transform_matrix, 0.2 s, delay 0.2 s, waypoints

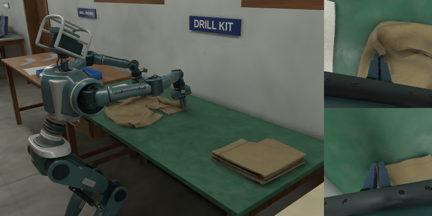R 653 -188 835, 24 -1 -97, -94 23 -23, 7. L 601 185 839, 25 0 -97, -1 -100 0, 2. Base. Camera -539 -1602 1519, 55 76 -35, 80 -60 -4
right matrix: -0.226 -0.944 0.240 0.653 -0.973 0.232 -0.005 -0.188 -0.050 -0.234 -0.971 0.835; gripper: 0.007
left matrix: 0.968 -0.008 0.252 0.601 -0.007 -1.000 -0.003 0.185 0.252 0.001 -0.968 0.839; gripper: 0.002
base: 0.000 0.000 0.000

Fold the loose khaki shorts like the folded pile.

right matrix: -0.183 -0.933 0.311 0.663 -0.981 0.191 -0.003 -0.191 -0.057 -0.305 -0.951 0.856; gripper: 0.005
left matrix: 0.969 -0.006 0.248 0.607 -0.007 -1.000 0.003 0.186 0.248 -0.004 -0.969 0.861
